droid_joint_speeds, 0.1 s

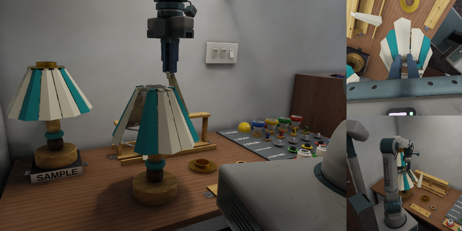R joints -58 13 -23 108 4 59 79, 410 265 1114, 2 -2 -100, -72 -69 0, 11. Torso joints 569. Base. Camera -206 389 1157, 94 -21 -26, -21 -98 2

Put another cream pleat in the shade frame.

[-0.07, 0.01, 0.04, 0.09, 0.00, -0.12, 0.13, 0.92, 0.000, 0.000, 0.000, 0.00]
